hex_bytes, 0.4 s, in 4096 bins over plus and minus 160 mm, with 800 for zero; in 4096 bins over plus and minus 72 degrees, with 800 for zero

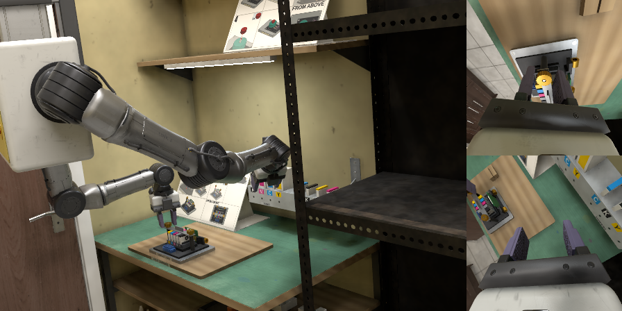R 57 432 1671, -19 71 68, 96 0 28, 62. L -291 571 1804, 0 100 -1, 93 0 36, 34. Base. Camera 678, -2 20 98, 99 10 0

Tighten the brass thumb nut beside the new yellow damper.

8008008008008008005797FA7FE8027FC802304A3D800800800
